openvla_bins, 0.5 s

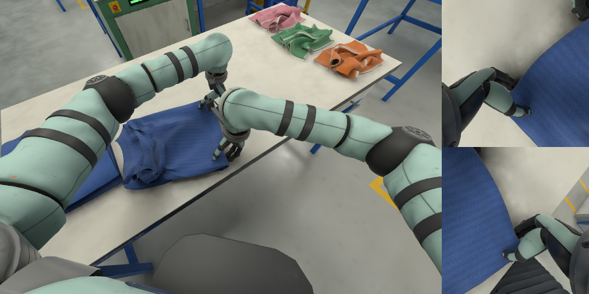R 1 32 536, -55 68 49, 67 2 74, 34, tips 13 16 104, 18 64 106, 3 62 105. L -44 -130 635, -62 54 57, -74 -17 -65, 41, tips 13 -8 105, 17 -63 106, 3 -61 106. Base. Head 11 49. Camera 1303, -4 -51 -86

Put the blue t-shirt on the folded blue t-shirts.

130 128 132 128 128 128 57 128 133 128 128 120 128 128 122 128 131 129 131 128 128 128 74 128 123 127 128 136 127 128 135 127 128 128 128 128 128
